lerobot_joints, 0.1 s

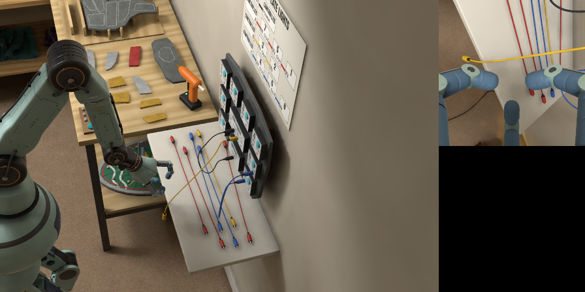R joints 2 24 142 -1 -28 45, 439 -17 918, 59 -2 -81, 55 -72 42, 33, tips 0 -24 132, 21 12 133, -21 12 132. Torso joints 304. Base. Camera 168 -1186 2425, 24 63 -74, 95 -31 5
{"j1.pos": 2.3, "j2.pos": 24.0, "j3.pos": 141.8, "j4.pos": -0.8, "j5.pos": -27.6, "j6.pos": 45.1, "grip.pos": 23, "thumb_x.pos": 0.0, "thumb_y.pos": -24.5, "thumb_z.pos": 132.5, "index_x.pos": 21.4, "index_y.pos": 12.0, "index_z.pos": 132.5, "middle_x.pos": -21.3, "middle_y.pos": 12.2, "middle_z.pos": 132.3, "t1.pos": 303.7, "forward.pos": 0.0, "left.pos": 0.0, "turn_left.pos": 0.0}

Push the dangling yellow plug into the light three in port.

{"j1.pos": 3.0, "j2.pos": 30.4, "j3.pos": 141.4, "j4.pos": -1.8, "j5.pos": -30.9, "j6.pos": 27.2, "grip.pos": 23, "thumb_x.pos": 0.0, "thumb_y.pos": -24.8, "thumb_z.pos": 132.9, "index_x.pos": 21.4, "index_y.pos": 12.1, "index_z.pos": 132.4, "middle_x.pos": -21.4, "middle_y.pos": 12.3, "middle_z.pos": 132.2, "t1.pos": 303.7, "forward.pos": 0.3, "left.pos": 0.0, "turn_left.pos": 0.0}
